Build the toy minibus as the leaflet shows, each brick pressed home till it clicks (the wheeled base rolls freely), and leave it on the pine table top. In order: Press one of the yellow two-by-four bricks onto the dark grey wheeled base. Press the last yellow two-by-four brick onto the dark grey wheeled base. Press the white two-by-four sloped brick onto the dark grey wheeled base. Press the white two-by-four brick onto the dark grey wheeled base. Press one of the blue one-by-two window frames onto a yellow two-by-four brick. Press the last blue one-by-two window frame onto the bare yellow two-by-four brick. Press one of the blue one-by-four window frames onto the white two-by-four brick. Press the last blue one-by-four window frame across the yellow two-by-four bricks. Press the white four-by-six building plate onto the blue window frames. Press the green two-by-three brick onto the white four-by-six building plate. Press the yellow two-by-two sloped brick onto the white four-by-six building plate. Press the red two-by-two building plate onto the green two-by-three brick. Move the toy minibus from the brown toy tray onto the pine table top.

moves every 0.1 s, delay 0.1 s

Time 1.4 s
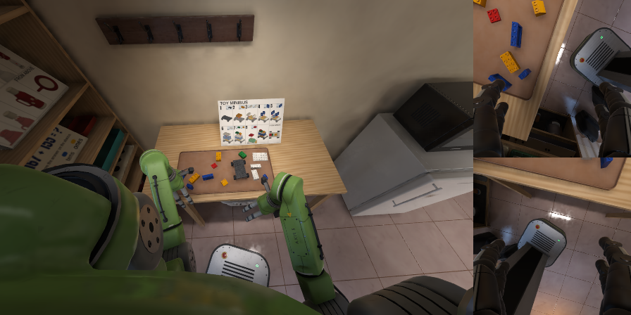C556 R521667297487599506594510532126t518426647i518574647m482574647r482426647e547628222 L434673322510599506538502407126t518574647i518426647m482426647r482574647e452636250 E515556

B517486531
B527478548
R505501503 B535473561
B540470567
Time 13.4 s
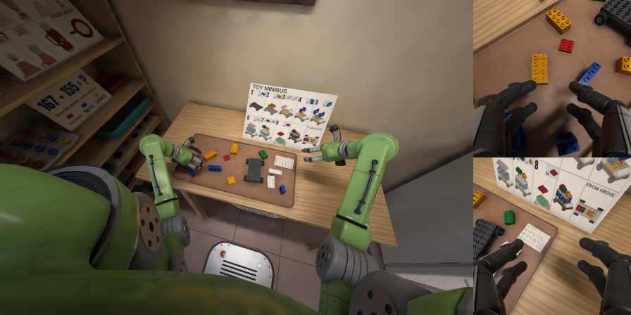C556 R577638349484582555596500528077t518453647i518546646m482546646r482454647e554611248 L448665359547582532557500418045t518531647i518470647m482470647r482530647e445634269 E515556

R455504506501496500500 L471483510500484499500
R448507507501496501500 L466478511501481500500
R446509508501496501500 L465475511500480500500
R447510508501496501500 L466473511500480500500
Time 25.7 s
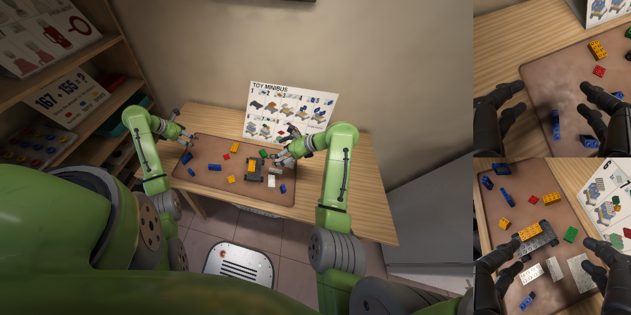C556 R540638349452580537562500578087t518448647i518551647m482552646r482448647e551611255 L438644377539582541573500431077t518546647i518454647m482454647r482546647e439622284 E515556

R538496498499519499500 L536513504501520500500
R539500497499519499500 L536513504500520499500
R539500497499519499500 L535513504500520500500
R539499498499519498500 L535513505500520500500
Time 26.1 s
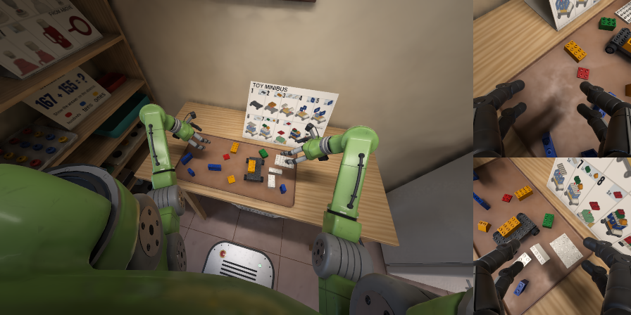C556 R557637349464581547580501560087t518448647i518551647m482552646r482448647e553611252 L453650378550582529550500414077t518546647i518454647m482454647r482546647e440622289 E515556

R538500498499519498500 L535514505500519500500
R535500498500518499500 L535513504500519499500
R531500497500516499500 L535512504501520499500
R523499497499511499500 L535511504501520500500
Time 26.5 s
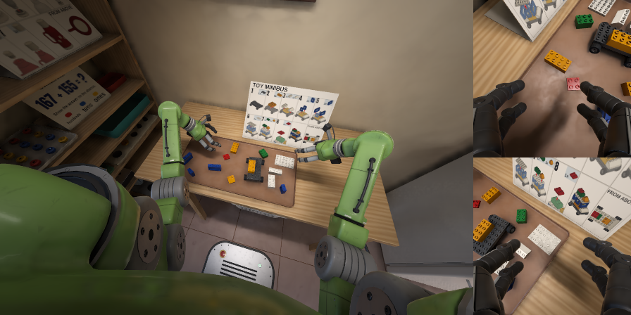C556 R572637349478581554593500537087t518448647i518551647m482552646r482448647e554611249 L468656380556582513524499403077t518546647i518454647m482454647r482546647e443621296 E515556

R515499498499507499500 L535511504500520500500
R508500499500504500500 L535510504500519500500
L534509505501519500500
L532507504501518500500
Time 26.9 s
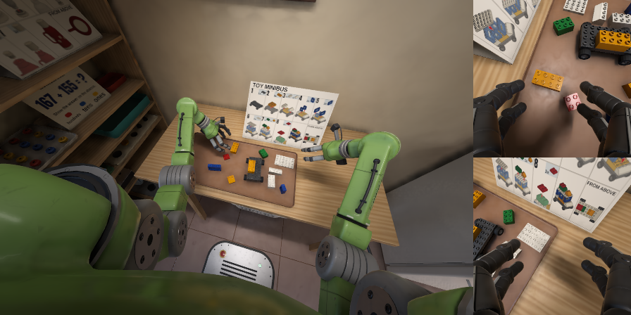C556 R578637349484582555596500528087t518448647i518551647m482552646r482448647e555611249 L482661382557582497495499400077t518546647i518454647m482454647r482546647e447618306 E515556

L528505503500516500500
L521503502500511500500
L513501501501507500500
L506500499
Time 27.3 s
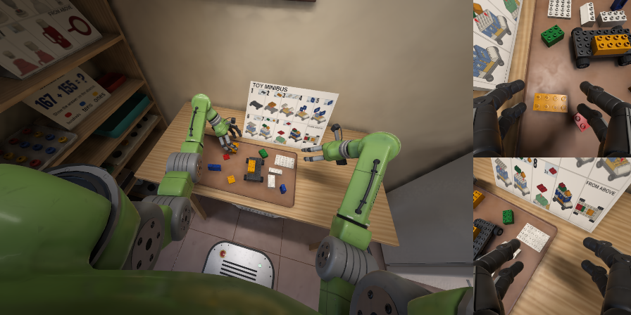C556 R578637348484582555596500528087t518448647i518551647m482552646r482448647e555611249 L492663383556582485475499403077t518546647i518454647m482454647r482546647e453613314 E515556

hold
L500500499500500500500
hold
hold
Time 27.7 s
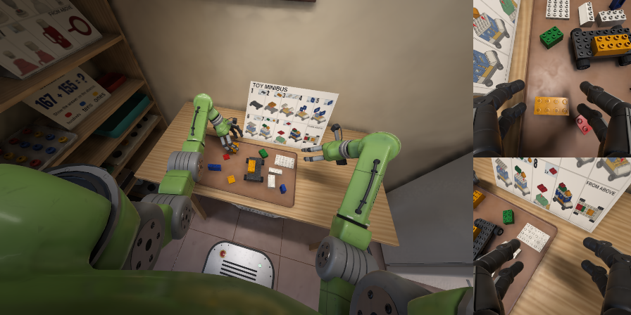C556 R578637348484582555596500528087t518448647i518551647m482552646r482448647e555611249 L493663383555582485473500404077t518546647i518454647m482454647r482546647e454613316 E515556

hold
hold
hold
R499499498
hold
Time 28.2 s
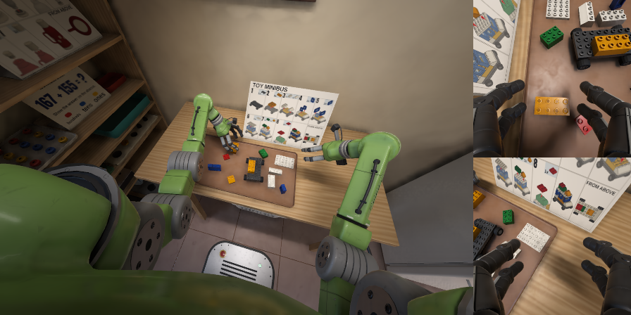C556 R578637348484582555596500528087t518448647i518551647m482552646r482448647e555611249 L493663383555582485473500404077t518546647i518454647m482454647r482546647e454612316 E515556

hold
hold
L501501498500501500500
L502504497
L502506498500501500500
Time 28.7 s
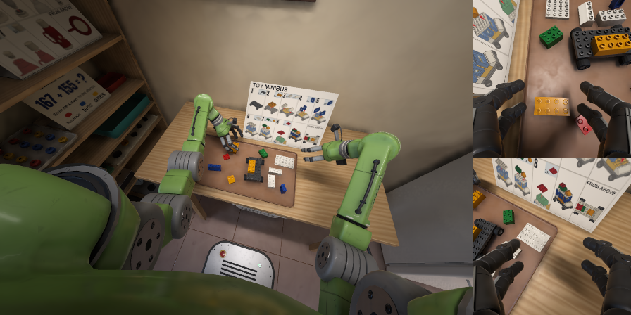C556 R577637348484582555596500528087t518448647i518551647m482552646r482448647e555611249 L494664383555582484473500404077t518546647i518454647m482454647r482546647e454612316 E515556

L501507498
L500510499
L499513498t500498500i500502500m500502500r500498500
L499512499t500495500i500508500m500508500r500492500
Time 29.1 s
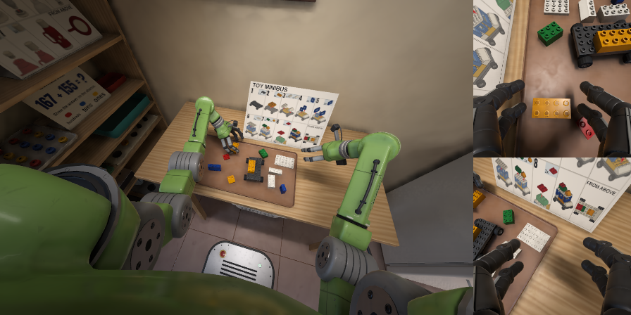C556 R577637348484582555596500528087t518448647i518551647m482552646r482448647e555611249 L494668383555582484472500404077t518546647i518454647m482454647r482546647e454613316 E515556

L500509499i500510500m500510500r500490500
Lt500496500i500505500m500505500r500495500
Lt500495500i500504500m500504500r500496500
Lt500499500i500501500m500501500r500499500
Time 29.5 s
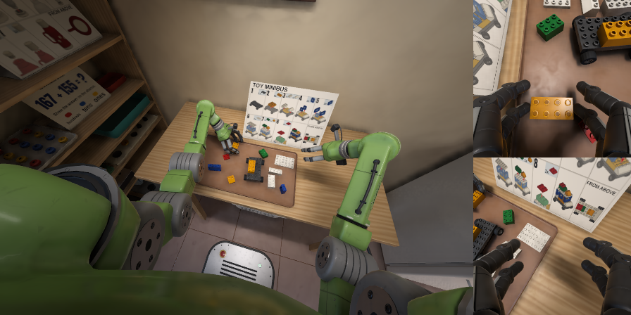C556 R578637348484582555596500528087t518448647i518551647m482552646r482448647e555611249 L494671383555582484472500404063t518541647i518462647m482461647r482539647e454615316 E515556

Lt500494499i500511498m500511498r500489498
Lt500487497i500521495m500522495r500478495
Lt500482496i500526493m500529493r500471493
Lt500503501i500491502m500501501r500499501
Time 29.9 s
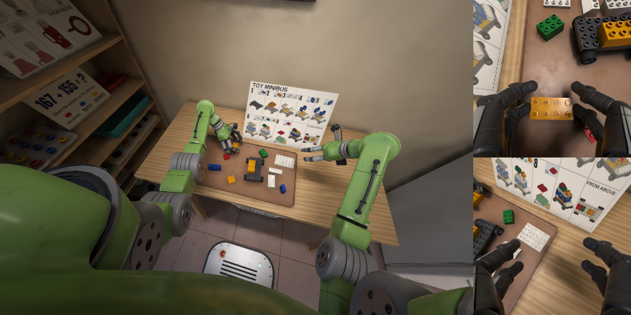C556 R577637348484582555596500528087t518448647i518551647m482552646r482448647e555611249 L494671383555582484472500404038t518530645i518477644m482463646r482537646e454615316 E515556

Lm500501500
Lm500501500r500499500
hold
L503496495i500498500m500503500r500497499
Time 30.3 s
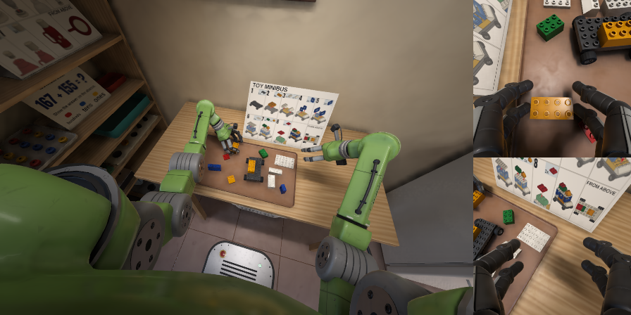C556 R577637348484582555596500528087t518448647i518551647m482552646r482448647e555611249 L494671383555582484472500404055t518536647i518465647m482461647r482539647e454615316 E515556

L507492490500499500500r500496500
L514485482500498500500m500504500r500496500
L520478474500497500500t500499500i500502500m500502500r500498500
L525473468500497500500t500496499i500506499m500506499r500494499
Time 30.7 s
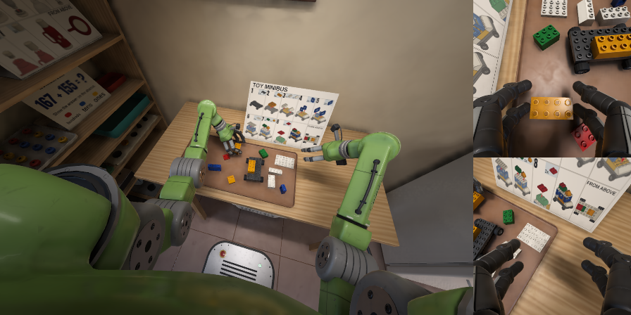C556 R578637348484582555596500528087t518448647i518551647m482552646r482448647e555611248 L498667378555582485474500403057t518536647i518464647m482461647r482538647e455616311 E515556

L527471466500497500500t500488498i500518497m500518497r500482497
L527473467500497499500t500481495i500527492m500529492r500471492
L527476467499497499500t500503501i500496501m500504500r500496500
L527482467499497499500i500486503m500504500r500496500
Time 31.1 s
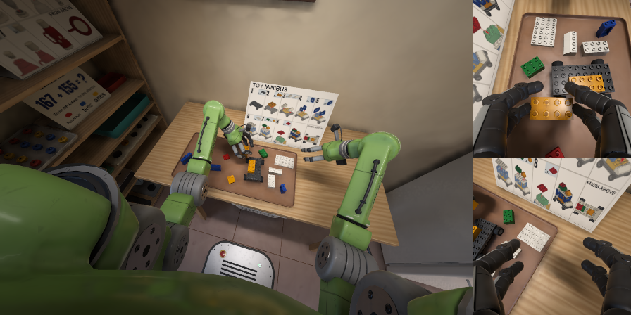C556 R577637348484582555596500528087t518448647i518551647m482552646r482448647e555611249 L509656365556582489479501402022t518521644i518484642m482463646r482537646e458619299 E515556

L527489467499497500500t500509503i500486504m500508500r500492500
R499499499e500499501 L525499469499497500500m500510500r500490500e505511478
Re501499502 L522505472499498499500m500511499r500489499
L516508479499498499500m500513499r500488499
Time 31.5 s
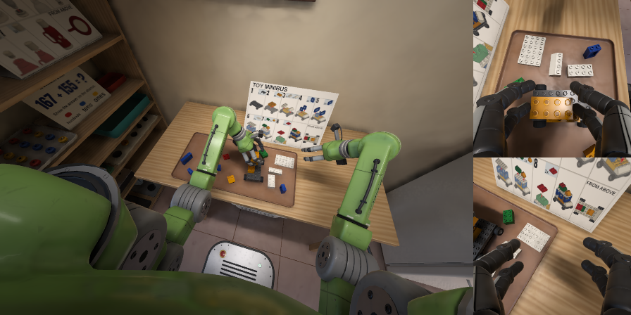C556 R577636349484582555596500528087t518448647i518551647m482552646r482448647e554610249 L519652353556582491484501401047t518532647i518469647m482462647r482538647e460620289 E515556

L510507487m500514499r500487499
L504505493m500515498r500486498
L501502497m500516498r500484498
Lm500517497r500483497
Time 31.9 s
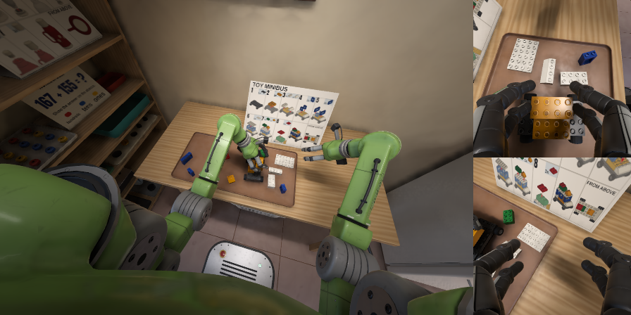C556 R577636349484582555596500528087t518448647i518551647m482552646r482448647e554610249 L523655348557582492485500401047t518531647i518469647m482463648r482538648e460624284 E515556

Lm500518497r500482497
Lm500519496r500480496
L499500499m500520496r500479496
L498502499m500521495r500478495
L498503499m500522495r500477495
L498504499m500523494r500476494
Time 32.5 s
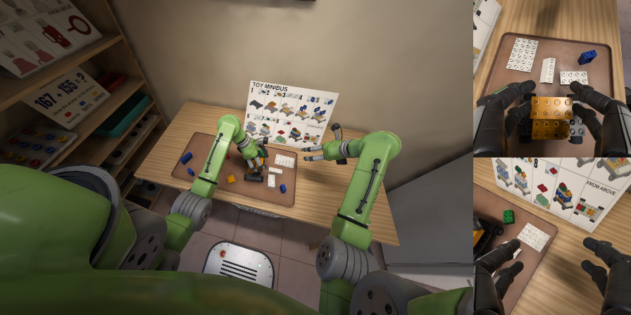C556 R577636349484582555596500528087t518448647i518551647m482552646r482448647e554610249 L523656348557582491485500401047t518531647i518469647m482463647r482537647e460624283 E515556

L499506499m500524494r500475494
L499509499m500525494r500474494
L500508500m500526493r500473493
L500506500m500527493
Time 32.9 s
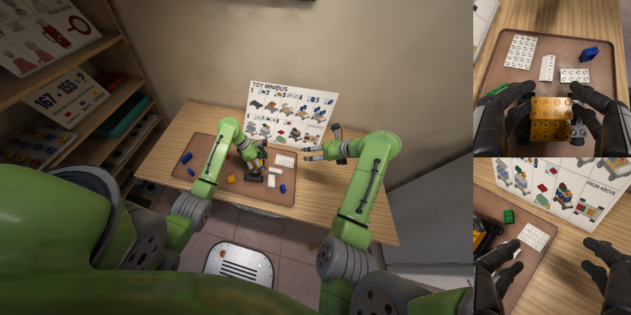C556 R577636349484582555596500528087t518448647i518551647m482552646r482448647e554610249 L523659348557582491485500401047t518531647i518469647m482463647r482537647e460625283 E515556

L499504499m500528492r500471492
L498502499m500529492
L498501499m500530492r500470491
L499501499m500531491r500469491
